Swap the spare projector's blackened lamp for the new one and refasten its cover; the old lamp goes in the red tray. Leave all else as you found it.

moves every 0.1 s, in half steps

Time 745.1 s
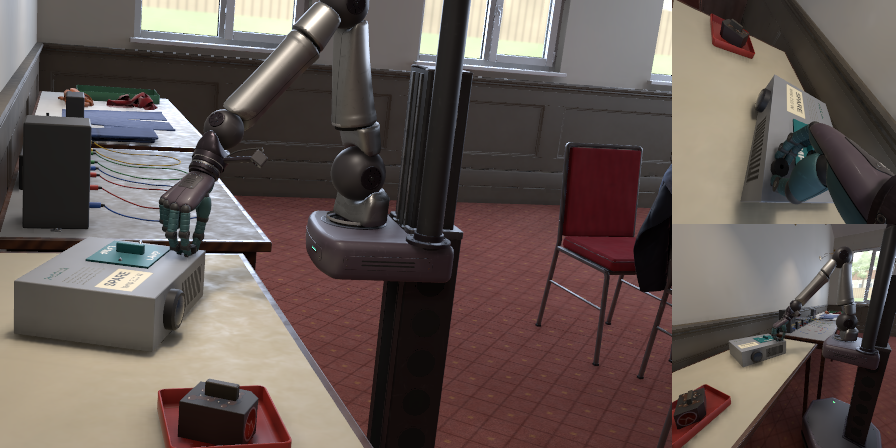C513 R442606632500600500454500411019t515527624i524562626m506561625r490540565l479539559e504490689

Rm500497498r500500497
Rt501511497i499493498m500496498r500500497l501501497
Rr500500497
Rm500496499r500500497l500500498
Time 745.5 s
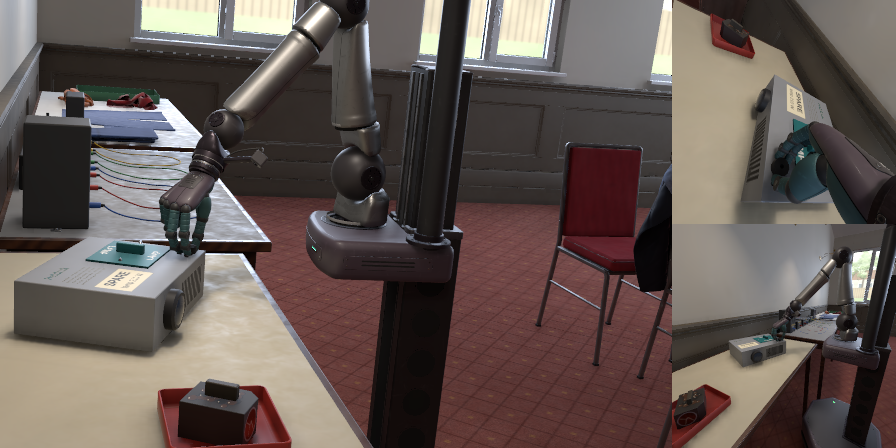C513 R442606632500600500454500411019t514528624i524562626m506561625r490540561l479540555e504490689

Rt501511497r500500497l500500498
Rt502512497l500500498
R500490502i499492498m500495498r500501498l500501498
R498474502500500498500l500501498
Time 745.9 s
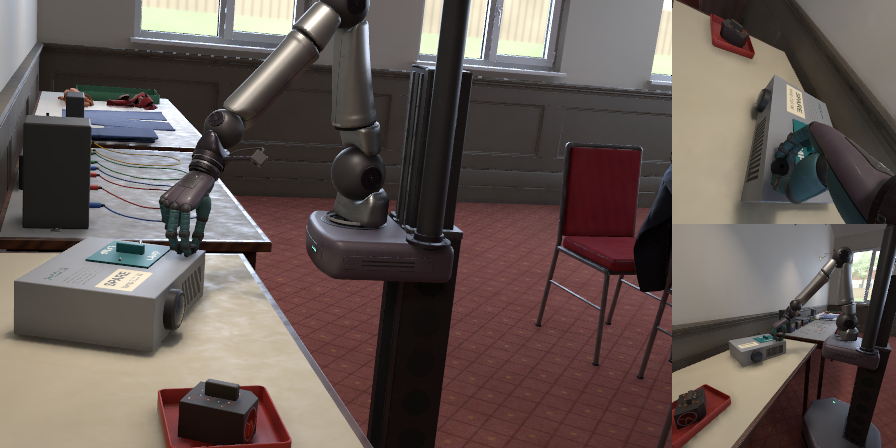C513 R442606632500600500455500411019t515528624i524562626m507561625r490541558l479540552e504490689

R481464505498504498500t502513497r499501498
R451464513498510498500i498492497l500501499
R420472518500518500500m499495498r500501499
R396486522500526500500r500502499
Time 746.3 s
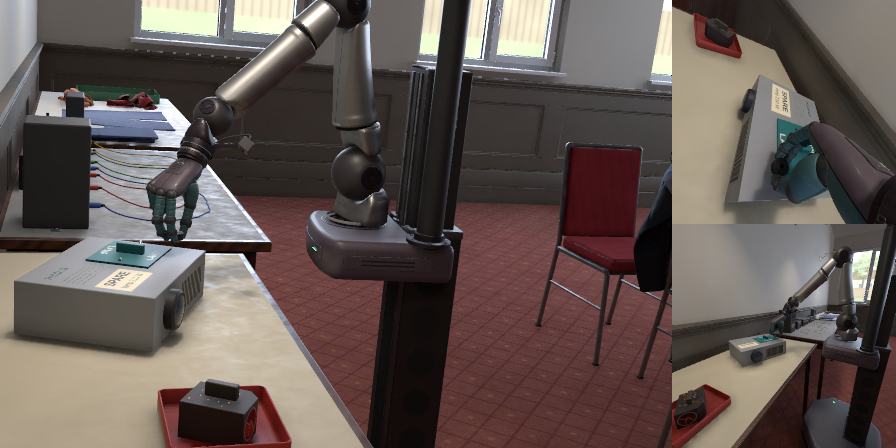C513 R434600634501600499449500414019t515528624i524562626m506561625r490542556l478541551e504490689

R396496522500528500500t502514496i499491497
R416506519500520500500e454514471
R446508514
R473506507500504502500t502515496m500495498
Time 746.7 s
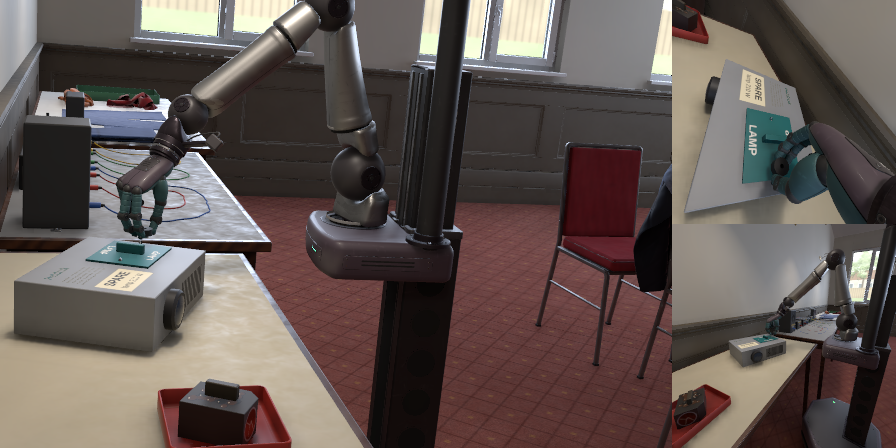C513 R420601636501600500440500420018t515528624i524561626m506561625r490543556l478541551e497492685

hold
hold
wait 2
R502500502
R500502500
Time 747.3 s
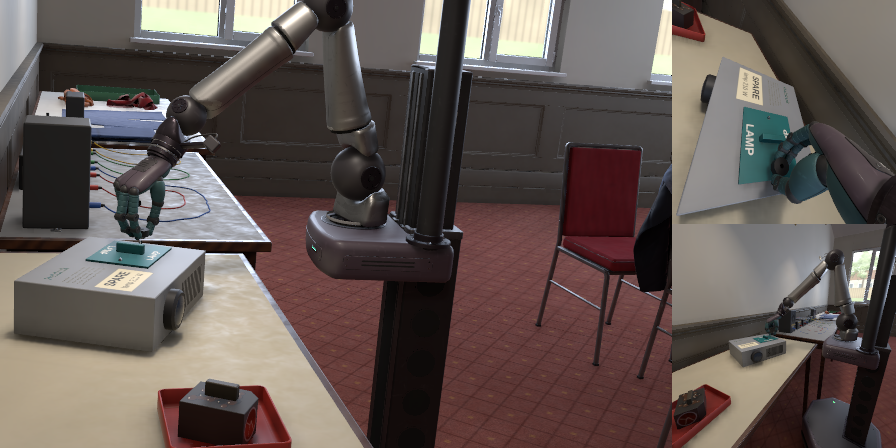C513 R419601637500600500440500420018t515528624i525561626m506561625r490543556l478541551e496493684

R500504500
R500506500
R500508500
R502510502
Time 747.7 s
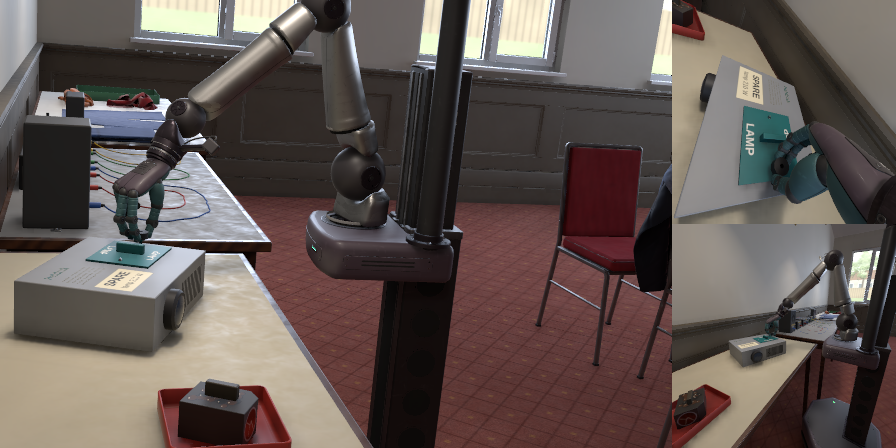C513 R419603636500600500439500420018t515528624i525561626m506561625r490543556l478541551e495493684

R502510502
R502508502
hold
hold
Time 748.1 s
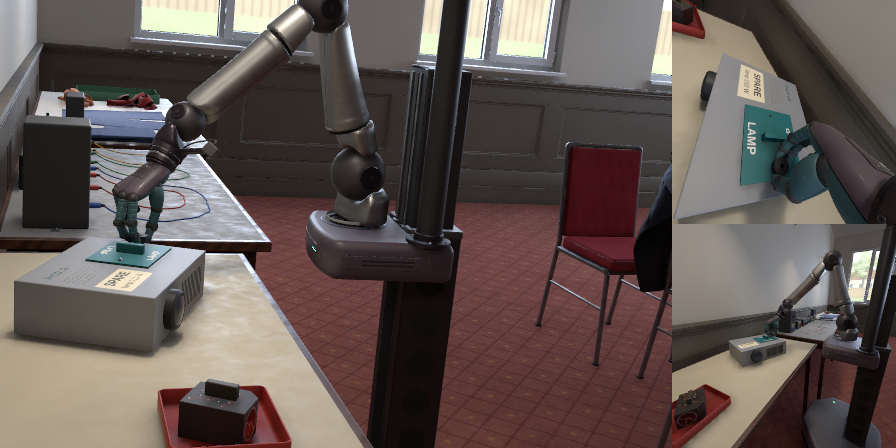C513 R419604636500600500440500420018t515528624i525562626m506561625r490543556l478541551e494493684

R503500504
hold
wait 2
R503500504500516500500
R503500504500534500500t503514496i498490497
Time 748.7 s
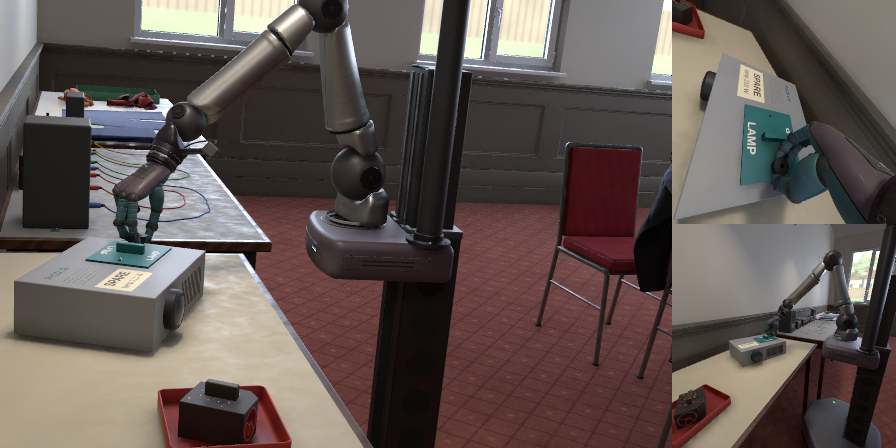C513 R419604636500600500438500421018t514528624i525562626m506561625r490543556l478541551e494493684

R503500504500552500500
R503500504502560500500
R503500504500562500500
R503500504500562500500e554508428
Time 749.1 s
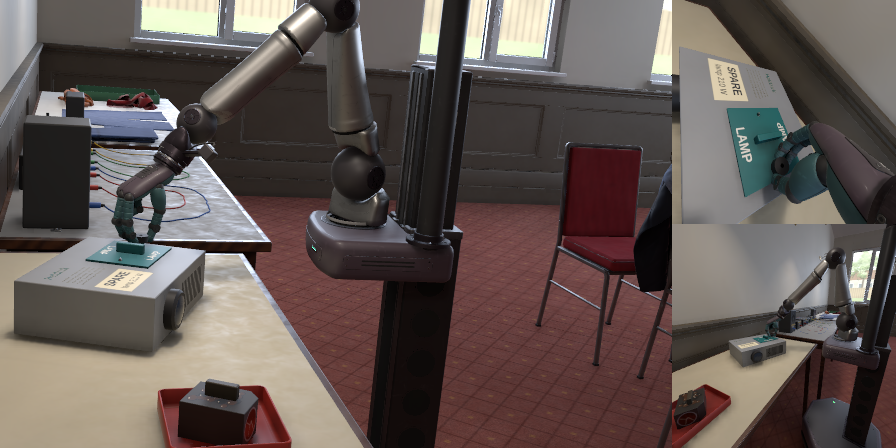C513 R419604636501600500417501444018t515529624i525562626m506561625r490543556l478541551e500493678

R503500504500562500500
R503500504500562500500e568524399
R503502504502566500500e573538386
R503502504502578500500
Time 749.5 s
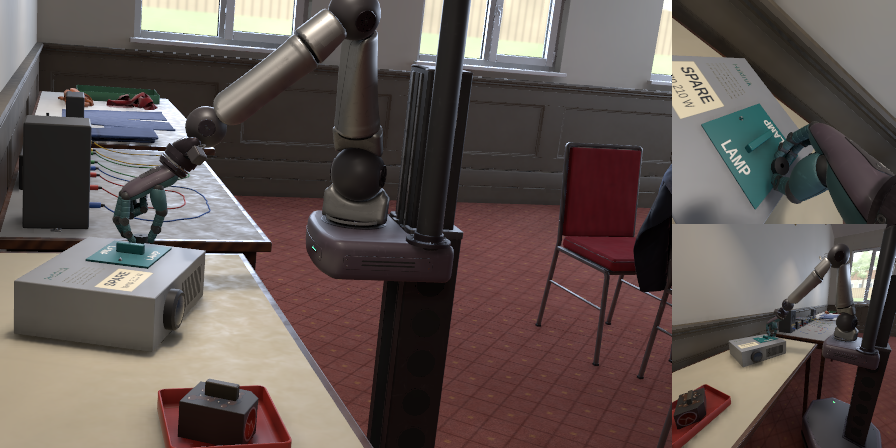C513 R419605637501600499403501477018t515529624i525562626m506561625r490543556l478541551e510496663

R503500504502586502500
R503498504502580502500i497489496
R503498504500566502500t502510498i498492498m500497499
R503498504500540502500t501503500i500498500m500499500
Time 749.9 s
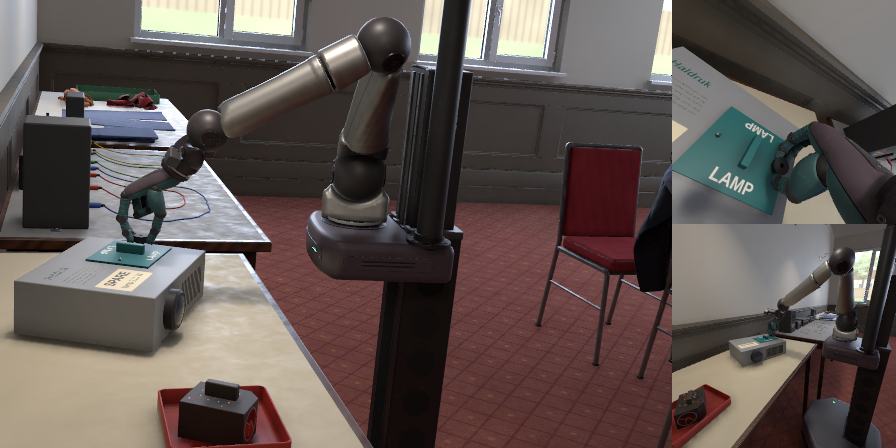C513 R419604637500600499402501521018t515528624i524562626m506561625r490543556l478541551e523509641

Rt500499500i501501500m500501500
Rt500497500i500503500m500503500
Rt500495499i500506499m500506499
R500500502500502500500t500491500i500512499m500511500r500499502l501498503
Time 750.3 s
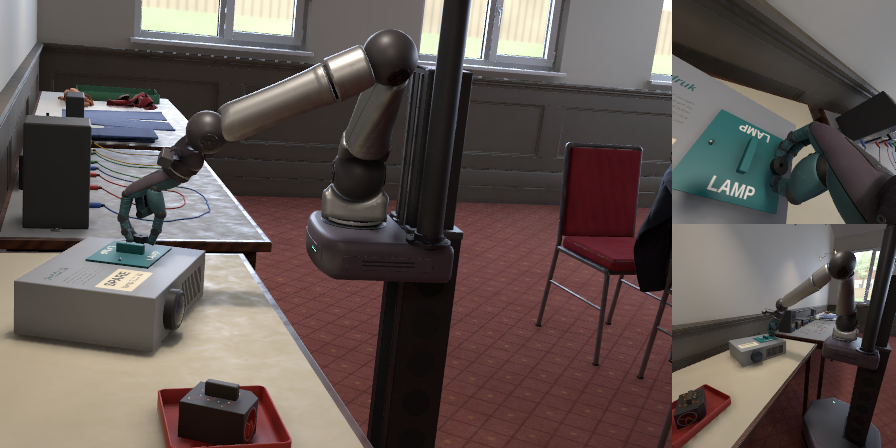C513 R419604637500600500404500529025t515525624i525566626m506564625r490543556l478541551e526513637

Rt500495500i499509499r500498506l501498506
Ri499504500r500499504l500499504
R500498502r500497504l500500502
Rr500498504l500500502
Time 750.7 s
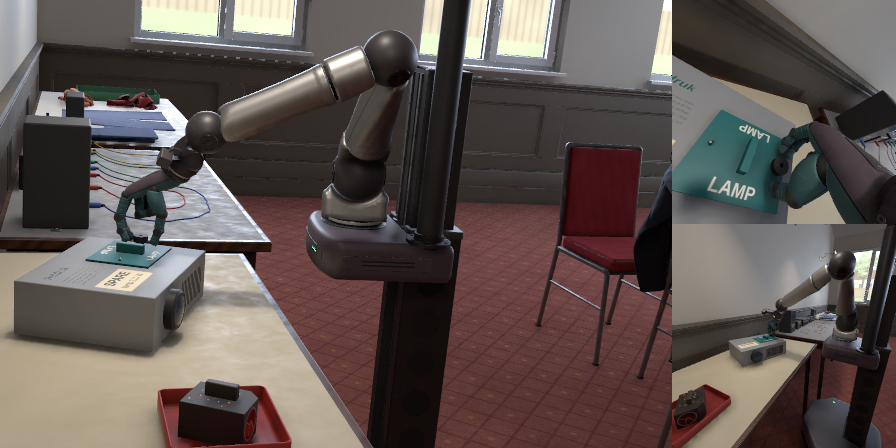C513 R419605637500600500405500530039t515520624i524574625m506573625r490541561l478540556e526513637

hold
hold
R486496515r500501501l500500502
R474494523r500501501
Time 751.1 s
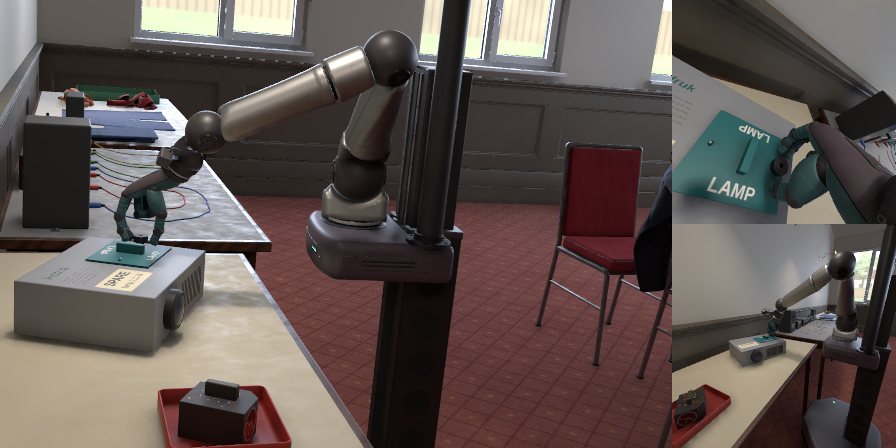C513 R419604637500600500405500530039t515520624i524574625m506574625r490539565l478539558e525513637

R474496515r500501501
R485498497t500501500l501500501
R489498484
R484498478500500500500t501508500
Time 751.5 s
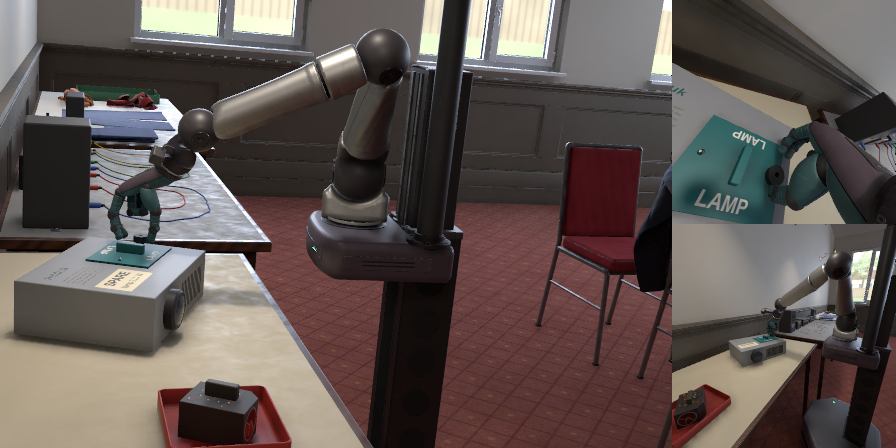C513 R416604638500600500405500530044t512514624i524574625m506574625r490540566l479539560e522513637

R476498482t503509500
R472500489t505512500
R468500502t505515499
R470500515t503518498
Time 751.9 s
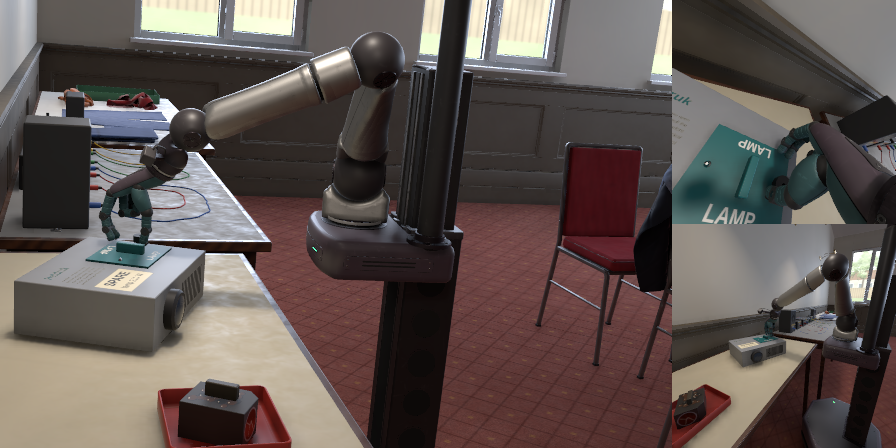C513 R413604635501600500405501530047t516511625i524574625m506574625r490540566l479539560e519514635

R478498526t499517498
R489498532t497511498
R504498534t495506499
R513500528t497498500
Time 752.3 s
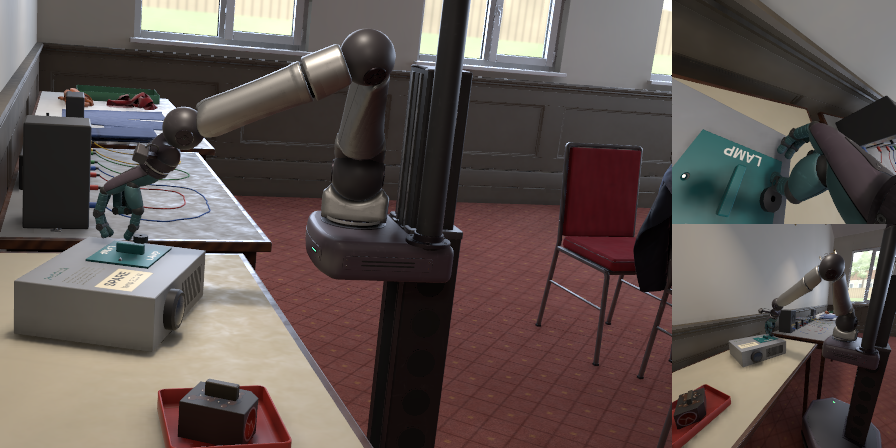C513 R409604640500600500405500530029t517530623i524574625m506574625r490540566l479539560e516513637

R522500519t498492501
R526500512t499491501
R531500501t499490501
R530500489t499488502
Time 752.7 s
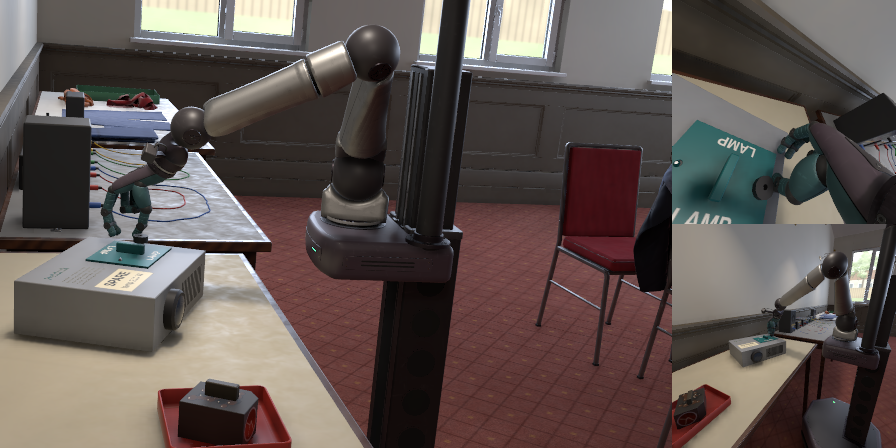C513 R412604642500600500405500530030t514529623i524574625m506574625r490540566l479539560e518511638

R524500477t501487502
R515500471t503487502
R502500467t507490501
R491500469t508495501
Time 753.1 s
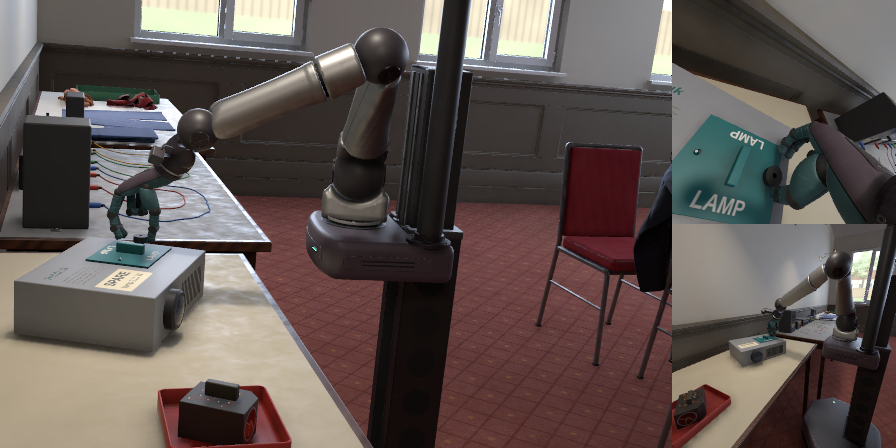C513 R416604638500600500404500530045t510513625i524574625m506574625r490540566l479539560e522513637

R478500479t508501500
R472500491t506505500
R472498503500500500500t503507500
R474498515t501509499
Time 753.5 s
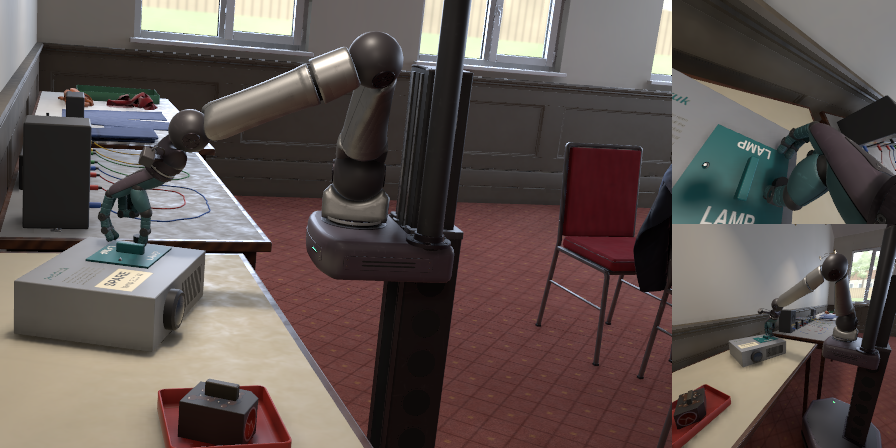C513 R412604635501600500404501530048t519510625i524574625m506574625r490540566l479539560e519514635

R480498524t499511499
R489498532t496512499
R502498534t493511499
R514500534t491507499
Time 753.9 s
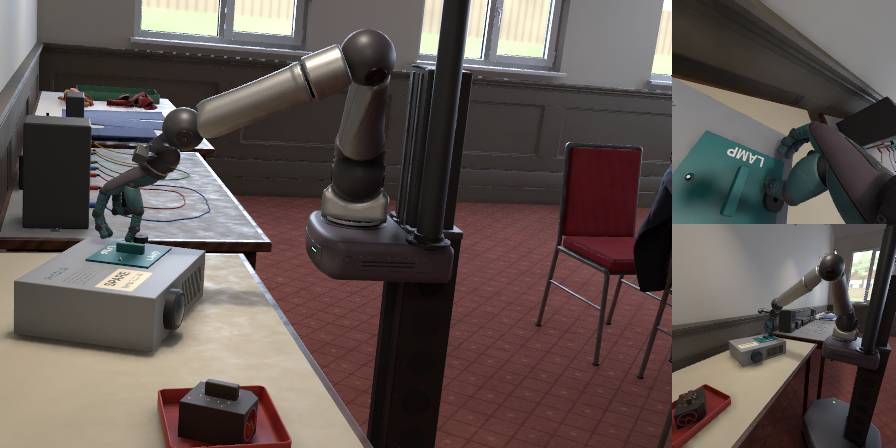C513 R409604639500600500405500530034t524524624i524574625m506574625r490540566l479539560e516513636

R525502526t489501500
R531502515t490497500
R533500500t492493501
R530500489t496491501
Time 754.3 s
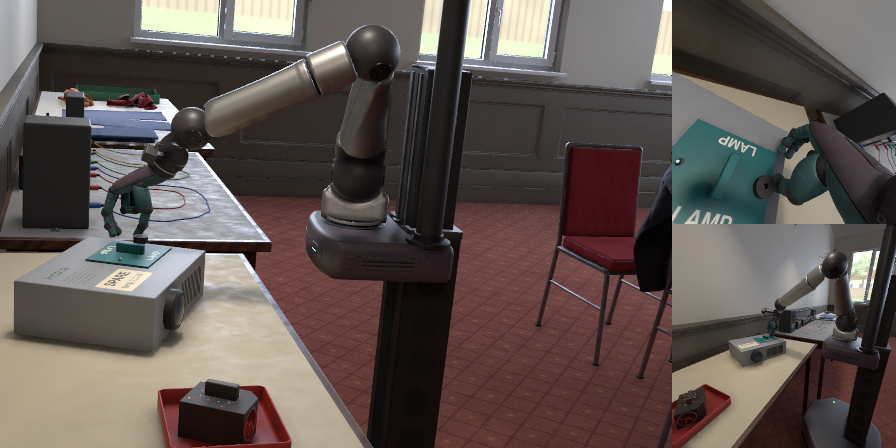C513 R412604642500600500405500530029t512529623i524574625m506574625r490540566l479539560e519511638

R521500480t499492501
R512500476t502492501
R501500473t505492502
R491500471t508494502
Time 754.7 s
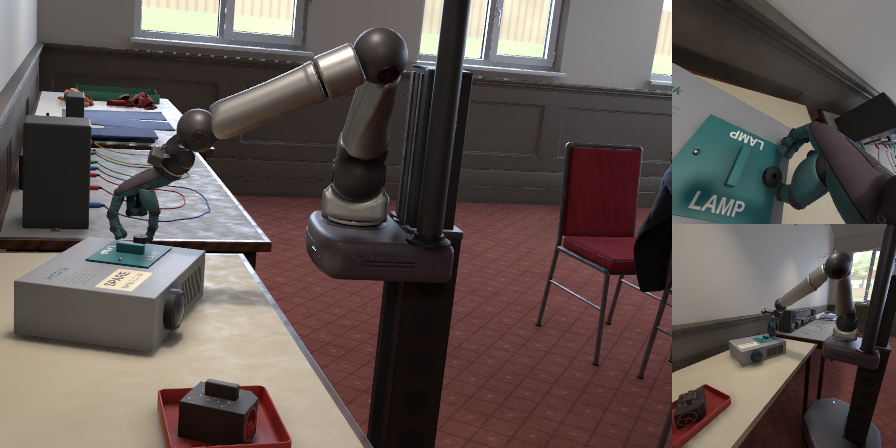C513 R415604639501600500404500530040t506518624i524574625m506574625r490540566l479539560e521513637

R480500477t511498501
R471500487t512503501
R470498501t511508500
R472498513t507512500
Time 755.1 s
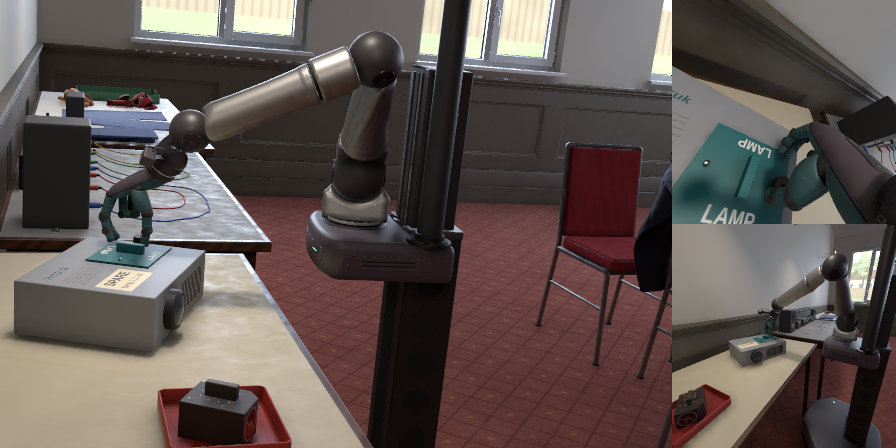C513 R412605635501600500404501529049t518509625i524574625m506574625r490540566l479539560e519514635

R478498524t503514499
R487498531t498514499
R500498535t495512499
R514500534t493507499
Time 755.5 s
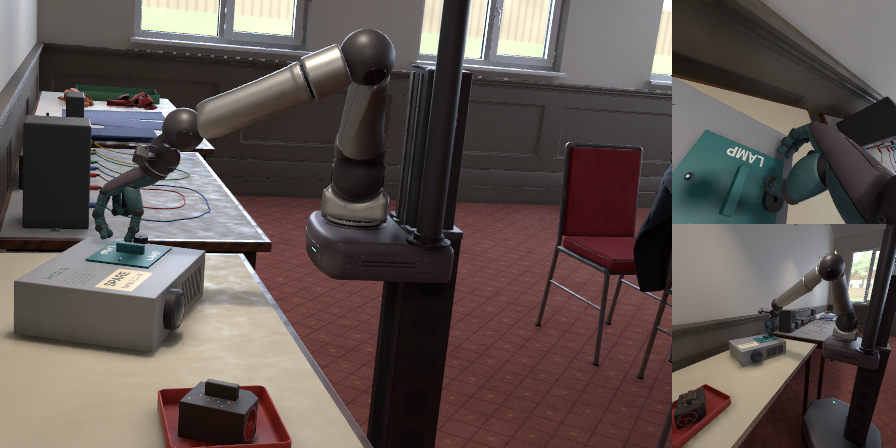C513 R409604639500600500405500530033t524525624i524574625m506574625r490540566l479539560e516513636

R525500524t491501499
R531500513t491497500
R531500501t492493501
R529502491t494490502
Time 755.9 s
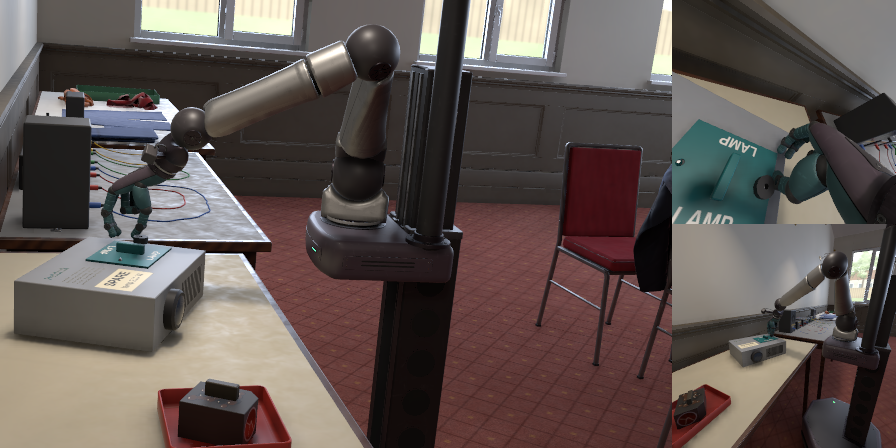C513 R413604642500600500405500530027t514532622i524574625m506574625r490540566l479539560e518511638

R523502482t497487502
R516502473t500486502
R503502471t504487502
R491500469t508490501
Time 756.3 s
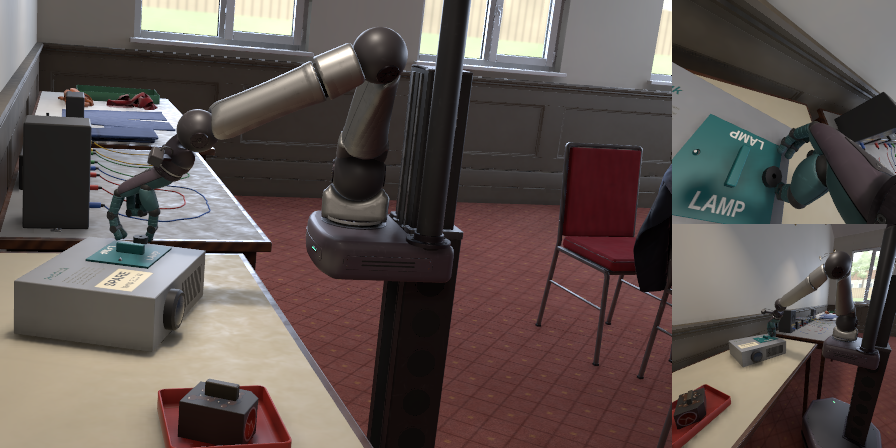C513 R415605639501600500404500530040t505518624i524574625m506574625r490540566l479539560e521513637

R480498477t511496501
R474498488t511502501
R470498503t509507500
R472498515t506510500
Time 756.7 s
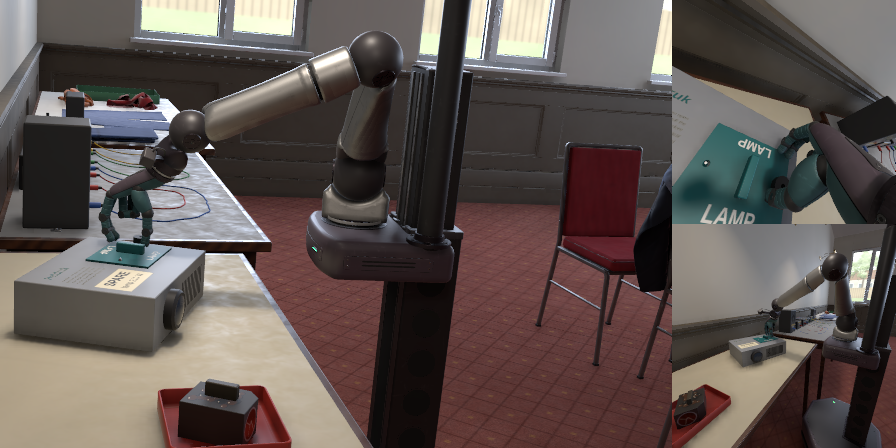C513 R413605635501600500404500529050t515508625i524574625m506574625r490540566l479539560e519514635

R478498524t503513500
R487498531t498515499
R502498532t495513499
R514500534t493509499
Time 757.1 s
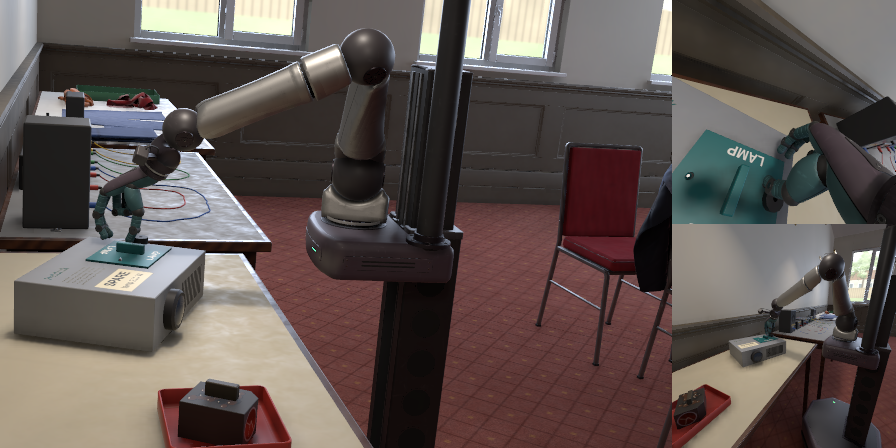C513 R409604639500600500405500530035t525524624i524574625m506574625r490540566l479539560e516513637

R525500526t490503500
R531502515t490498500
R531500501t491494501
R529500491t494490501
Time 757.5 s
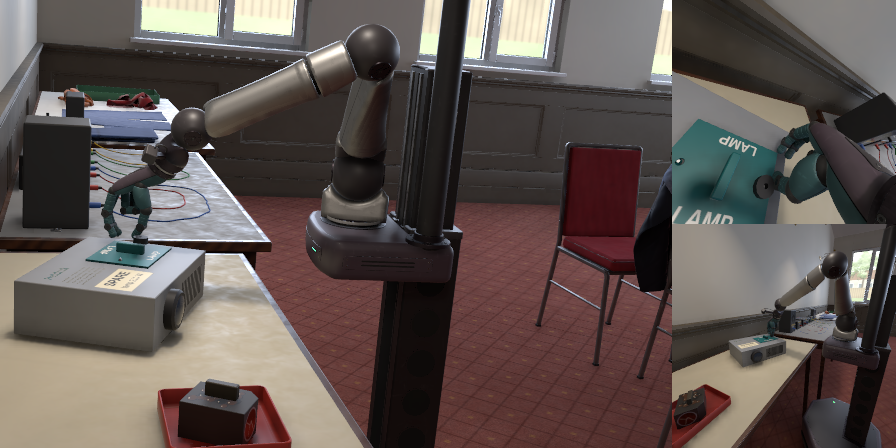C513 R413604642500600500405500530027t513531623i524574625m506574625r490540566l479539560e518511638

R523500480t497488502
R516502473t501487502e519516482
R503502471t504488502
R495500472t507492501
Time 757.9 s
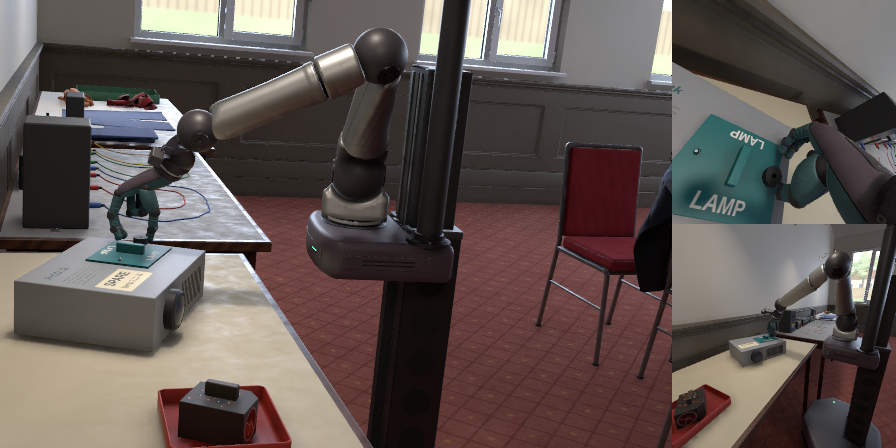C513 R416605639501600500404500530041t506518624i524574625m506574625r490540566l479539560e521513637

R509498482t510497501
R528498495t511502500
R531498503t509505500
Rt502505500
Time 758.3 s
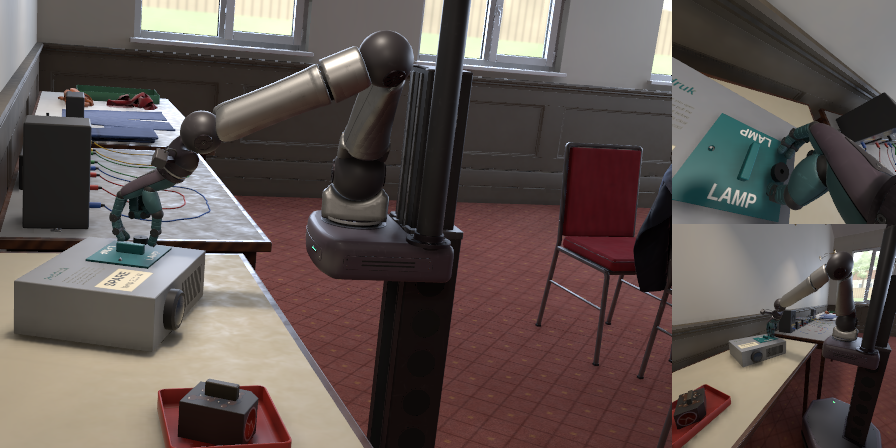C513 R418605636500600500404500529043t517515624i524574625m506574625r490540566l479539560e524513636

Rt498505500
hold
hold
hold
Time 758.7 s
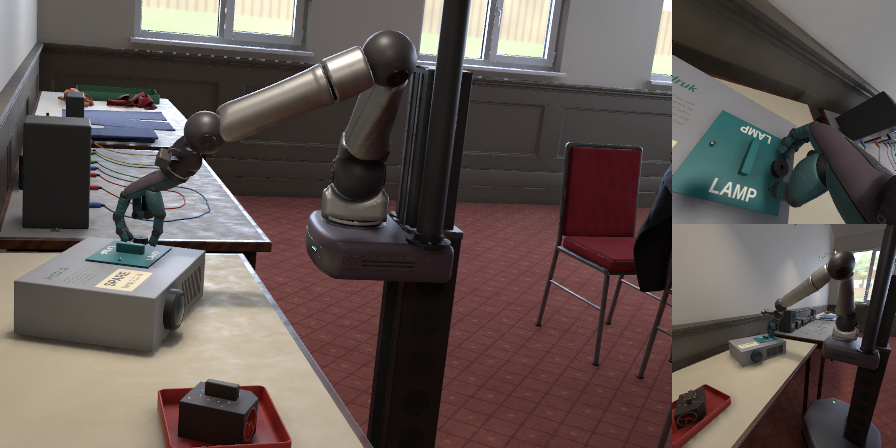C513 R419605636500600500404500530038t515520625i524574625m506574625r490540566l479539560e525513636

R502494502500482500500
R502492502500460500500
R503494504500434500500
R501496504498416500500
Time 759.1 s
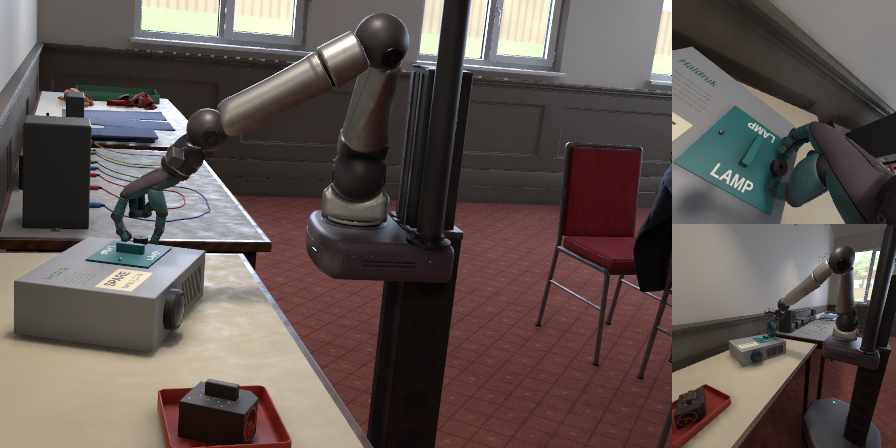C513 R419604636501600501400501506038t515520625i524574625m506574625r490540566l479539560e522506644

R500496502498414500500e409416654
R500494500498424502500
R502492500498434502500e431464614
R502494500498440502500e436476601
